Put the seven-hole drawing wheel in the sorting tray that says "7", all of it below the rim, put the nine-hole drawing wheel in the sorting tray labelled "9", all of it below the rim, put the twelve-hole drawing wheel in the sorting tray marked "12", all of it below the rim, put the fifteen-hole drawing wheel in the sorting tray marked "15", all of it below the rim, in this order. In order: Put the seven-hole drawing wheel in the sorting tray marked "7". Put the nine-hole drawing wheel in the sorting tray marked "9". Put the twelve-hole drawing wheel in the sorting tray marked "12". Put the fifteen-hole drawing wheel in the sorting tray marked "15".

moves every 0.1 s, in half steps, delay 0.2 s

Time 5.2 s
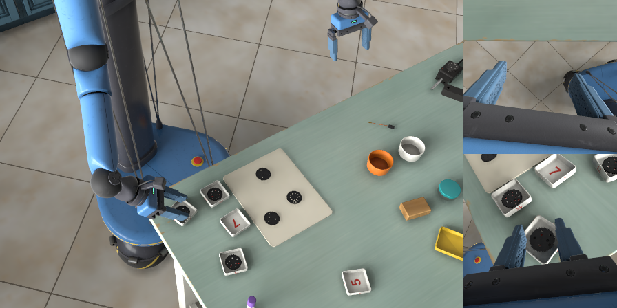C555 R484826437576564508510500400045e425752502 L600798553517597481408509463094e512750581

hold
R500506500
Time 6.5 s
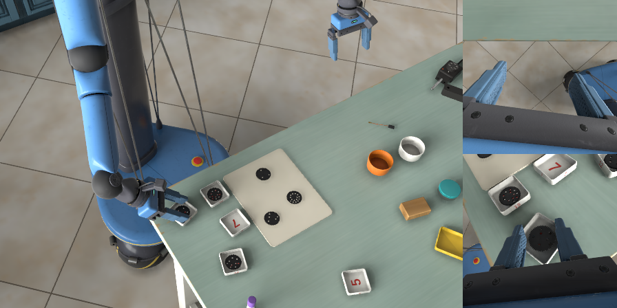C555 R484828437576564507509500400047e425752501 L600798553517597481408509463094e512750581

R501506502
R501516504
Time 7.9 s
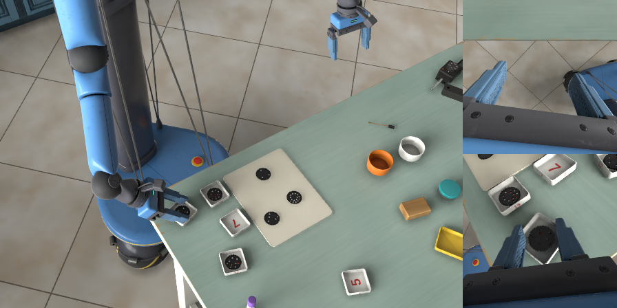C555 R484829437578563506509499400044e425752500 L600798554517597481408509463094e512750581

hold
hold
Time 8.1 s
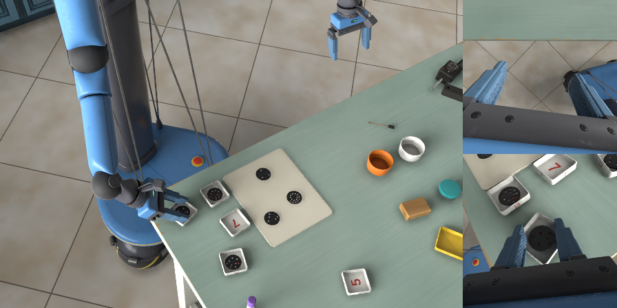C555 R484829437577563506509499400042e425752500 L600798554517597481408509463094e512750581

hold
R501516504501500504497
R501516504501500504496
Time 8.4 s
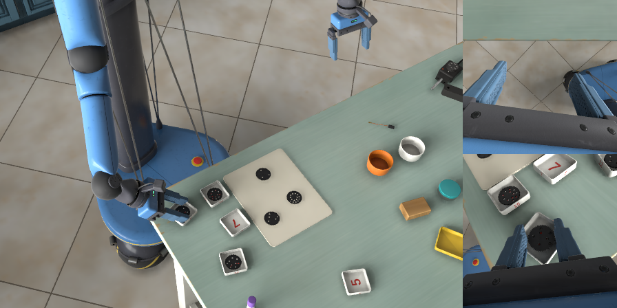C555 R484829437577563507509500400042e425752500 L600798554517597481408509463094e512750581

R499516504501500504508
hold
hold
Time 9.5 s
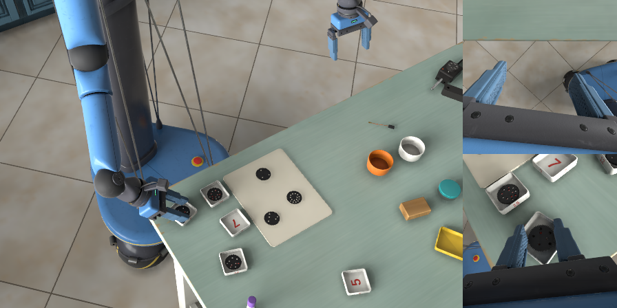C555 R484829437573568506509500400041e425752502 L600798554517597481408509463094e512750581

R504480501
R520470496501504502500
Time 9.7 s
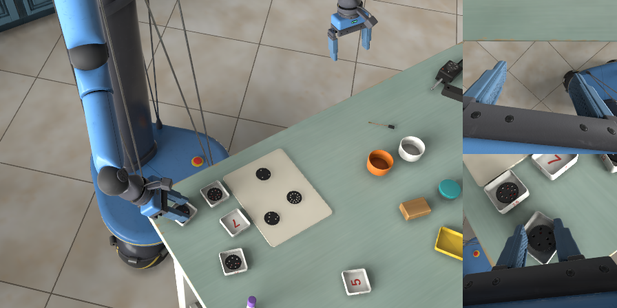C555 R484829437569572506508500400041e424752503 L600798553517597481408509463094e512750581

R541464489501510502500
R564468484501512502500 L500500500
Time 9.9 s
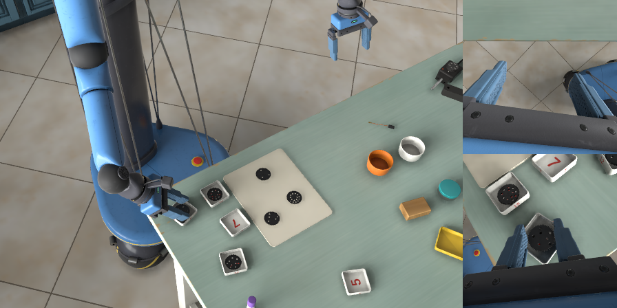C555 R485827437569572506508500400041e424752504 L600798553517597481408509463094e512750581

R582476481500514500500
R588490479500516500500
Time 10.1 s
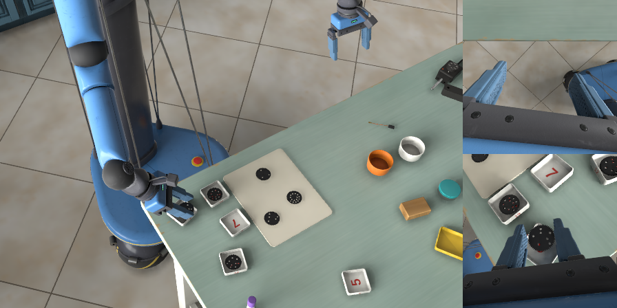C555 R489823436569573504505500400041e424752504 L600798554517597481408509463094e512750581

R588502479499516503500
R580514481499514503500
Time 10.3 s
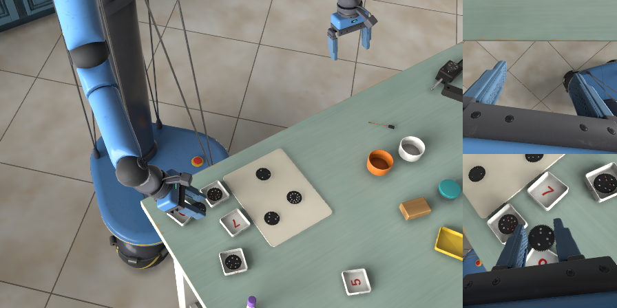C555 R498820434568573500500500400041e425752502 L600798554517597481408509463094e512750581

R568522483501514502500
R548526487500510500500
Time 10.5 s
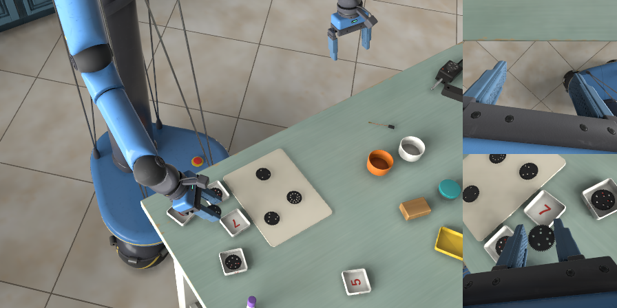C555 R508820432567574496494500400041e428751498 L600798553517597481408509463094e512750581

R529524491500508500500
R511516496
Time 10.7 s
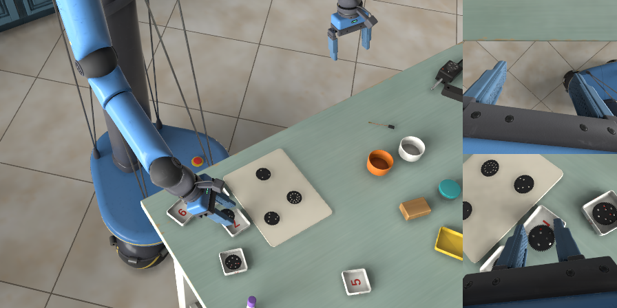C555 R517823429566574492488500401041e433750493 L600798553517597481408509463094e512750581

hold
hold
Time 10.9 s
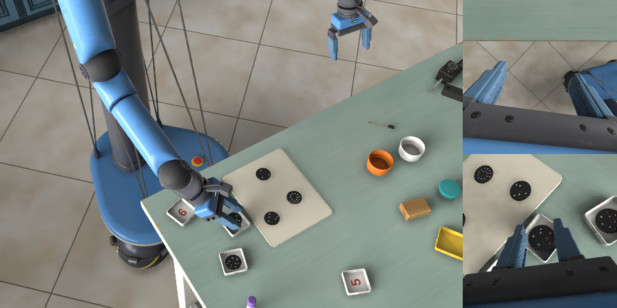C555 R519826429566574491485501401041e434750491 L600798553517597481408509463094e512750581

hold
R498510501
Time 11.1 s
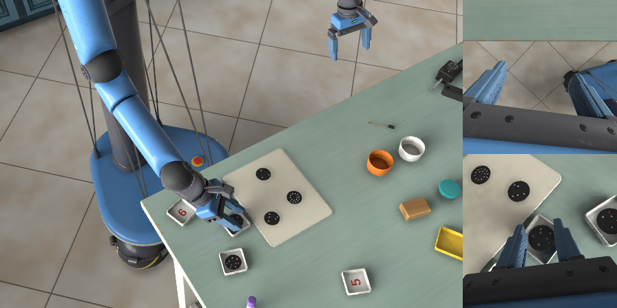C555 R519826429566574490485500401041e434750491 L600798553517597481408509463094e512750581

R498518501499502503500
R498512501
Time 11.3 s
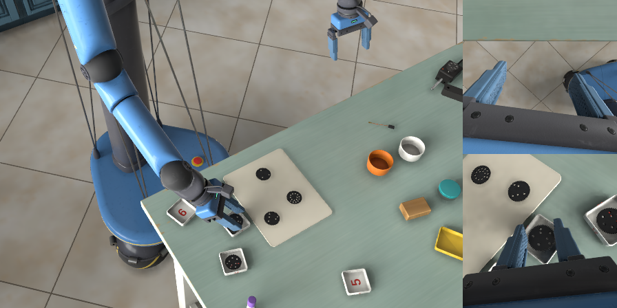C555 R519826429566574490485500401041e434750491 L600798554517597481408509463094e512750581

hold
hold
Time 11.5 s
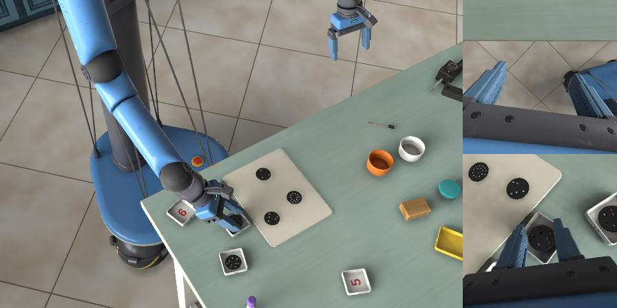C555 R519829429565575489484500401041e435750491 L600798553517597481408509463094e512750581

hold
R500500500
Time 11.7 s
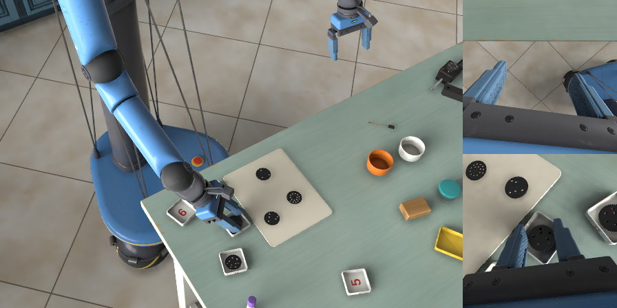C555 R519829429565575489484500401041e435750491 L600798553517597481408509463094e512750581

R500502500500500500510
R500500500500500500504
hold
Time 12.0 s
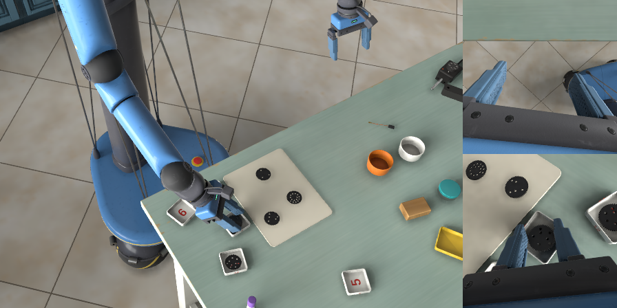C555 R519829429565575489484500401041e435750491 L600798554517597481408509463094e512750581

hold
hold
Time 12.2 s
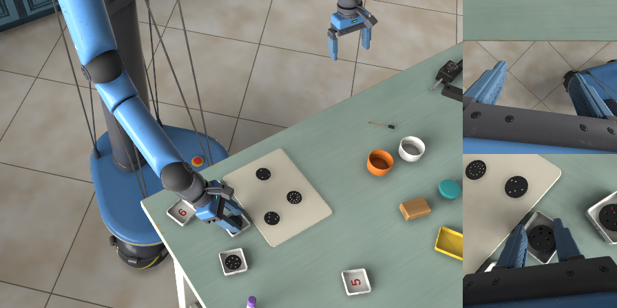C555 R519829429565575489484500401043e435750491 L600798553517597481408509463094e512750581

hold
hold
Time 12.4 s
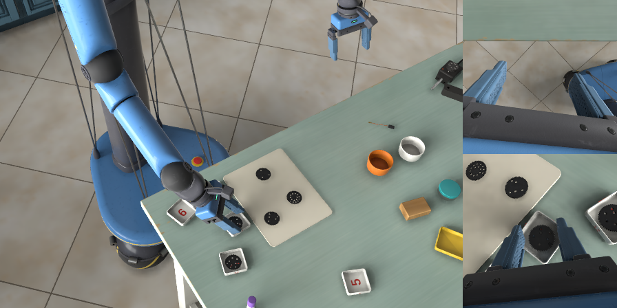C555 R519829429565575489484500401045e435750491 L600798553517597481408509463094e512750581

hold
R500492500
R501482496499502498500
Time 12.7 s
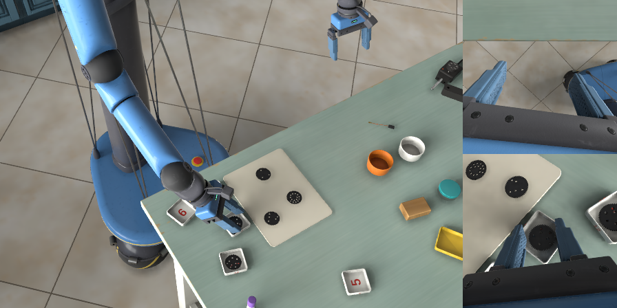C555 R519829429565575489484500401045e435750491 L600798553517597481408509463094e512750581

R499472477498510494500
R498466454498518492500
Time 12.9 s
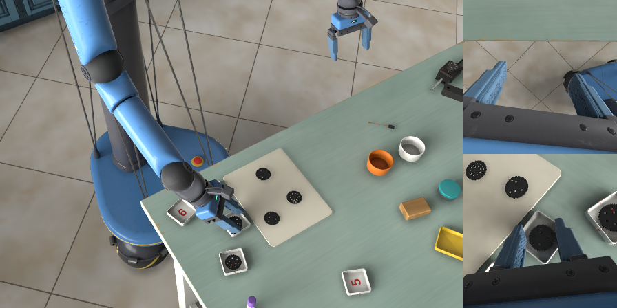C555 R519828429565575489484500401045e435750491 L600798553517597481408509463094e512750581

R497472430497526490500
R495484411496530487500
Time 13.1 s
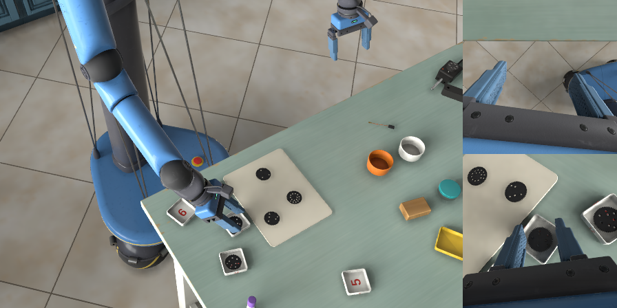C555 R519825427566574487481500402045e434750492 L600798553517597481408509463094e512750581

R495500411496530487500
R495514422495526491500
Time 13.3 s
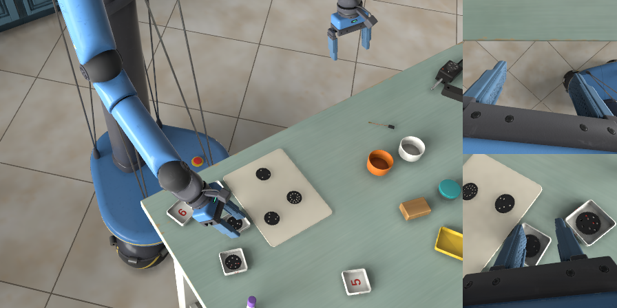C555 R519822420567571480472499404045e435750490 L600798554517597481408509463094e512750581

R495522445496520493500
R496522466498516494500
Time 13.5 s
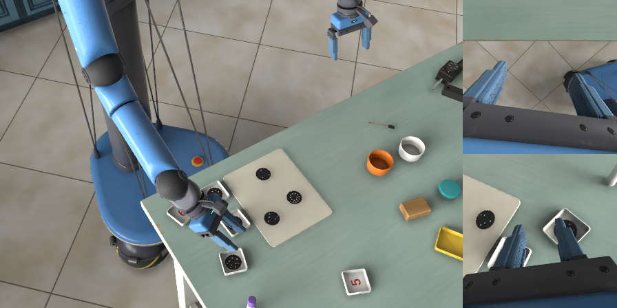C555 R518822409568567471461500408045e437749486 L600798554517597481408509463094e512750581

R498514486
hold
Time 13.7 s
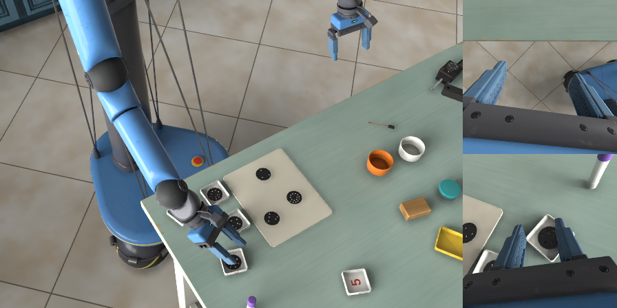C555 R518824403568565465454500411045e439748482 L600798553517597481408509463094e512750581

hold
hold
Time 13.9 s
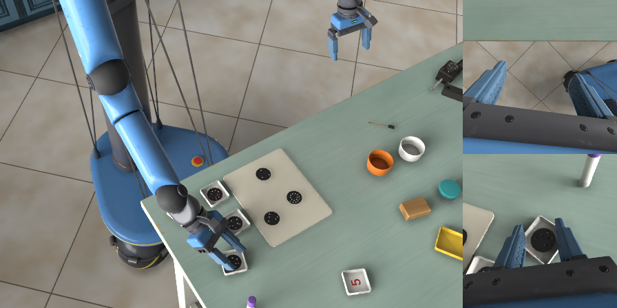C555 R518826401567564462451500413045e440747480 L600798553517597481408509463094e512750581

R499510498
R499518498499502498500
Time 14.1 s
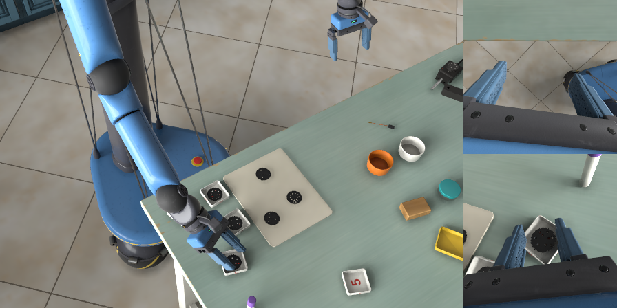C555 R518826401567564462451500413045e440747480 L600798553517597481408509463094e512750581

R501512497
R500504500
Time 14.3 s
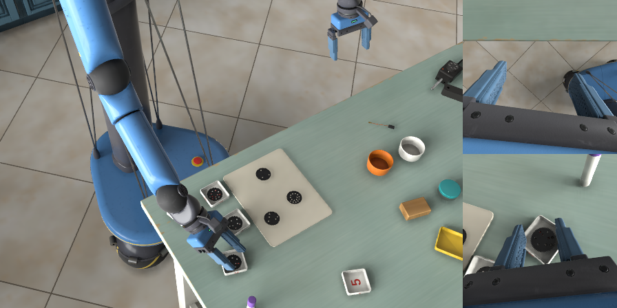C555 R518827401567564462451500413045e441746478 L600798554517597481408509463094e512750581

hold
hold
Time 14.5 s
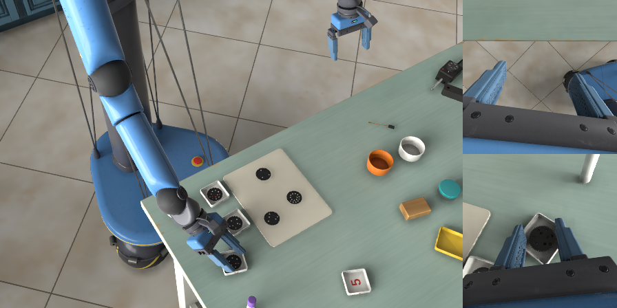C555 R518828400567563461450500413045e442746478 L600798553517597481408509463094e512750581

R500500500
hold
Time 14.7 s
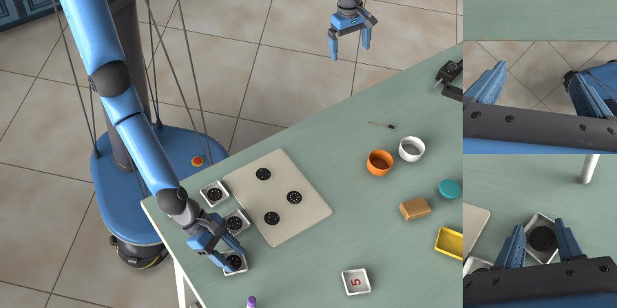C555 R518828401567563461450500413045e442746478 L600798553517597481408509463094e512750581

hold
R500500500500500500506
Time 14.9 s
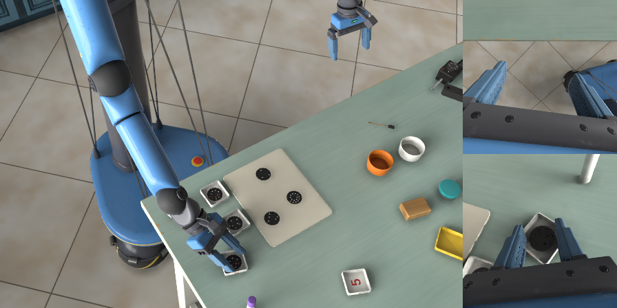C555 R518829401567563461450500413045e442746478 L600798554517597481408509463094e512750581

hold
hold
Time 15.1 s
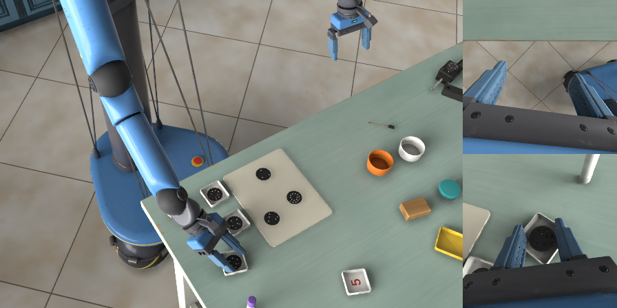C555 R518829400567563461450500413045e442746478 L600798553517597481408509463094e512750581

hold
hold
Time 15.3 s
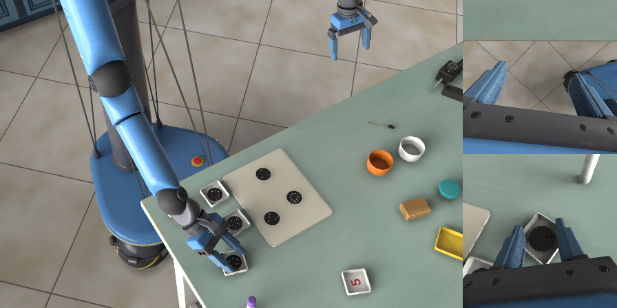C555 R518828400567563461450500413048e442746478 L600798553517597481408509463094e512750581

hold
R501506502
R501516502
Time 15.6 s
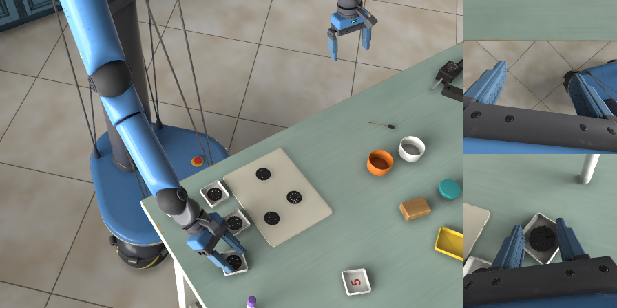C555 R518828400567563461450500413048e442746478 L600798553517597481408509463094e512750581

R501520502
R499522503
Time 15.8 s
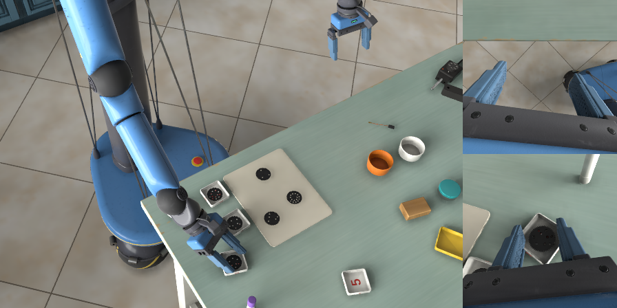C555 R518829400568562461450500413049e442746477 L600798554517597481408509463094e512750581

hold
hold
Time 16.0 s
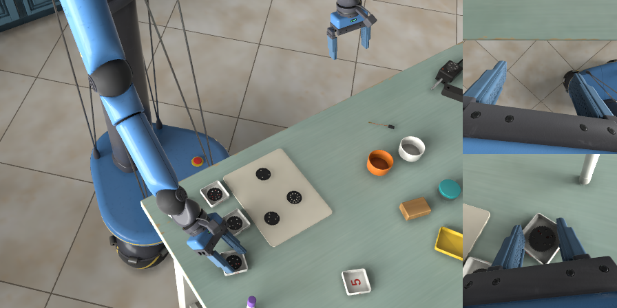C555 R518829400568562461450500413049e443745476 L600798554517597481408509463094e512750581

hold
R499522503502500506497
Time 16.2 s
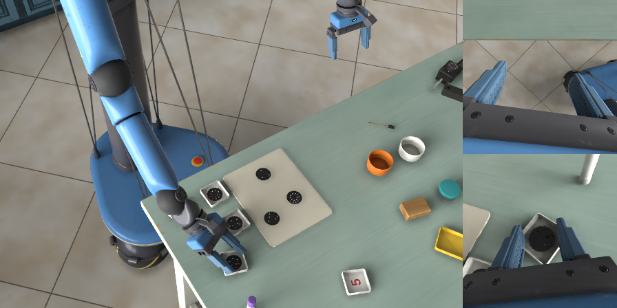C555 R518829400568562461450500413049e442745477 L600798554517597481408509463094e512750581

hold
hold
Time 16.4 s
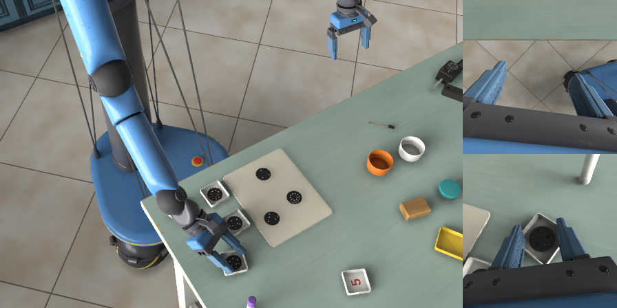C555 R518829400568562461450500413049e442745477 L600798554517597481408509463094e512750581

R499520503503500503497
hold
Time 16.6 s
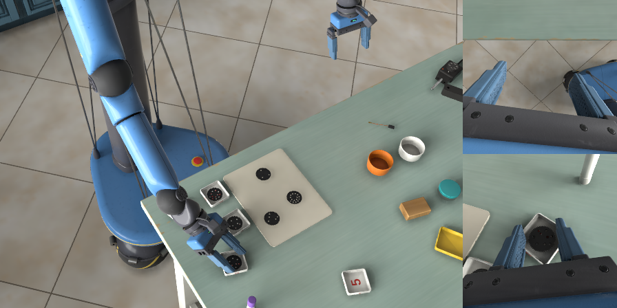C555 R518829400568562460450500414046e442745477 L600798554517597481408509463094e512750581

R499518503501498504497
hold
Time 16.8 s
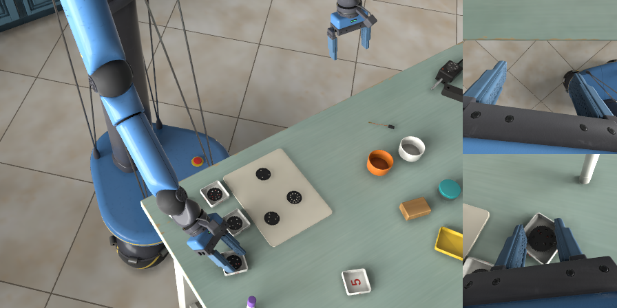C555 R518829400568562461450500414043e442745477 L600798554517597481408509463094e512750581

R499516503503500503500
hold
